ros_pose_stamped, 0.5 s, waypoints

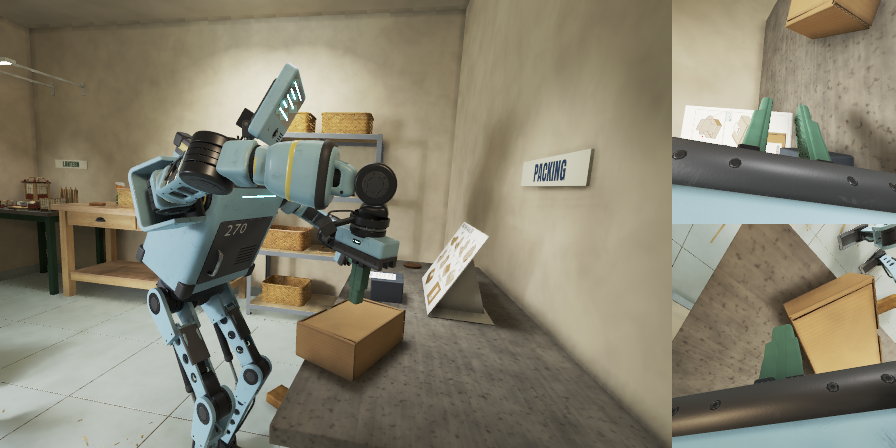R 631 -320 191, -13 6 -99, -91 38 14, 0. L 494 125 138, 83 -45 -33, -35 4 -93, 26. Base. Camera 819 -853 391, -40 91 -12, 91 41 5
right_pose: {position: {x: 0.6310, y: -0.3195, z: 0.1911}, orientation: {x: 0.552, y: -0.831, z: -0.059, w: 0.037}}
right_gripper: {position: 0.0000}
left_pose: {position: {x: 0.4942, y: 0.1246, z: 0.1383}, orientation: {x: -0.464, y: 0.671, z: -0.517, w: 0.260}}
left_gripper: {position: 0.0259}
base: {forward: 0.0000, left: 0.0000, turn_left: 0.000}

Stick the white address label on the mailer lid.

right_pose: {position: {x: 0.6303, y: -0.3206, z: 0.1915}, orientation: {x: 0.552, y: -0.831, z: -0.058, w: 0.036}}
right_gripper: {position: 0.0004}
left_pose: {position: {x: 0.4935, y: 0.1238, z: 0.1388}, orientation: {x: -0.464, y: 0.671, z: -0.517, w: 0.261}}
base: {forward: -0.0659, left: 0.0098, turn_left: 0.183}
